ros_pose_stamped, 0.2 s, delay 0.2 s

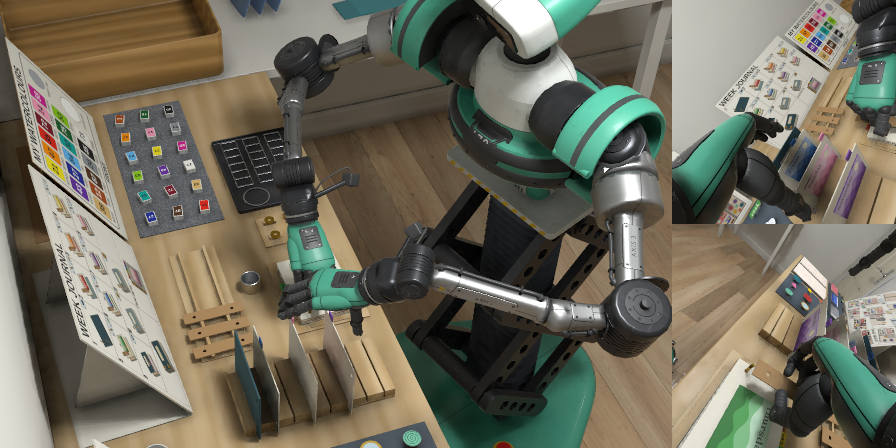R 431 -61 61, 3 3 -100, 32 95 4, 10, tips 18 29 107, 18 64 108, 6 44 64, -10 42 58, -22 41 52. L 539 90 206, 12 -19 -98, -56 80 -22, 96, tips 15 12 123, 21 -106 124, 4 -106 125, -13 -107 122, -28 -104 102. Base. Camera 1242 1022 1553, -44 -56 -70, -79 61 1
right_pose: {position: {x: 0.4312, y: -0.0615, z: 0.0612}, orientation: {x: 0.162, y: 0.987, z: 0.019, w: 0.011}}
right_gripper: {position: 0.0099}
right_thumb: {thumb_x: 0.0179, thumb_y: 0.0292, thumb_z: 0.1065}
right_index: {index_x: 0.0178, index_y: 0.0638, index_z: 0.1082}
right_middle: {middle_x: 0.0060, middle_y: 0.0444, middle_z: 0.0642}
right_ring: {ring_x: -0.0100, ring_y: 0.0418, ring_z: 0.0576}
right_little: {little_x: -0.0217, little_y: 0.0414, little_z: 0.0520}
left_pose: {position: {x: 0.5391, y: 0.0901, z: 0.2061}, orientation: {x: -0.301, y: 0.947, z: -0.108, w: 0.027}}
left_gripper: {position: 0.0960}
left_thumb: {thumb_x: 0.0151, thumb_y: 0.0120, thumb_z: 0.1231}
left_index: {index_x: 0.0211, index_y: -0.1057, index_z: 0.1242}
left_middle: {middle_x: 0.0040, middle_y: -0.1062, middle_z: 0.1253}
left_ring: {ring_x: -0.0125, ring_y: -0.1069, ring_z: 0.1215}
left_little: {little_x: -0.0281, little_y: -0.1044, little_z: 0.1022}
base: {forward: 0.0000, left: 0.0000, turn_left: 0.000}

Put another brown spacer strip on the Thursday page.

right_pose: {position: {x: 0.4156, y: -0.0454, z: 0.0507}, orientation: {x: 0.161, y: 0.987, z: 0.021, w: 0.009}}
right_gripper: {position: 0.0000}
right_thumb: {thumb_x: 0.0181, thumb_y: 0.0338, thumb_z: 0.1046}
right_index: {index_x: 0.0186, index_y: 0.0587, index_z: 0.1060}
right_middle: {middle_x: 0.0061, middle_y: 0.0445, middle_z: 0.0642}
right_ring: {ring_x: -0.0105, ring_y: 0.0413, ring_z: 0.0582}
right_little: {little_x: -0.0214, little_y: 0.0414, little_z: 0.0519}
left_pose: {position: {x: 0.5392, y: 0.0900, z: 0.2064}, orientation: {x: -0.301, y: 0.947, z: -0.108, w: 0.028}}
base: {forward: 0.0001, left: 0.0000, turn_left: 0.000}
